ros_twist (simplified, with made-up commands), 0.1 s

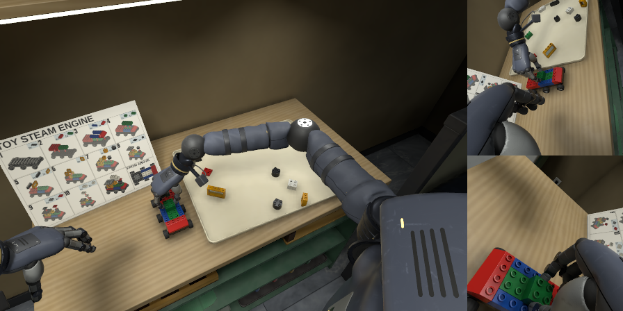R 631 -189 71, 3 -2 -100, 59 81 1, 14, tips 16 26 124, 17 66 125, 7 44 63, -10 42 56, -22 42 51. L 613 131 255, 0 0 -100, 8 100 0, 96, tips 15 12 123, 21 -106 124, 4 -106 125, -13 -107 122, -28 -104 102. Base. Camera 216 192 818, 32 -63 -71, -89 -46 2

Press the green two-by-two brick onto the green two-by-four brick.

right_twist: {linear: {x: 0.001, y: 0.003, z: -0.009}, angular: {x: 0.00, y: 0.00, z: 0.00}}
right_gripper: {position: 0.000}
right_thumb: {thumb_x: 0.000, thumb_y: 0.000, thumb_z: 0.000}
right_index: {index_x: 0.000, index_y: 0.000, index_z: 0.000}
right_middle: {middle_x: 0.000, middle_y: 0.000, middle_z: 0.000}
right_ring: {ring_x: 0.000, ring_y: 0.000, ring_z: 0.000}
right_little: {little_x: 0.000, little_y: 0.000, little_z: 0.000}
left_twist: {linear: {x: 0.000, y: 0.000, z: 0.000}, angular: {x: 0.00, y: 0.00, z: 0.00}}
left_gripper: {position: 0.096}
left_thumb: {thumb_x: 0.000, thumb_y: 0.000, thumb_z: 0.000}
left_index: {index_x: 0.000, index_y: 0.000, index_z: 0.000}
left_middle: {middle_x: 0.000, middle_y: 0.000, middle_z: 0.000}
left_ring: {ring_x: 0.000, ring_y: 0.000, ring_z: 0.000}
left_little: {little_x: 0.000, little_y: 0.000, little_z: 0.000}
cmd_vel: {linear: {x: 0.000, y: 0.000}, angular: {z: 0.00}}
